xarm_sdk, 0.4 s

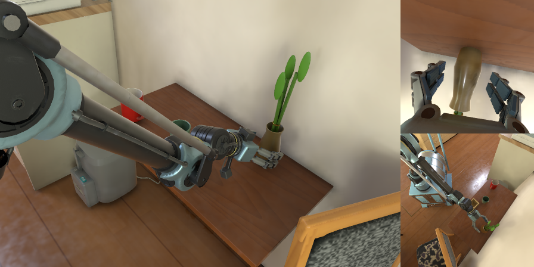R 827 635 72, 68 53 -50, -61 79 0, 102. Camera 612 -54 690, 3 77 -64, 100 3 7
arm.set_servo_cartesian([827.4, 634.9, 72.1, 180.0, 59.7, -142.1])
arm.set_gripper_position(720)

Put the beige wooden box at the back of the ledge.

arm.set_servo_cartesian([757.3, 591.5, 109.5, 180.2, 52.5, -141.5])
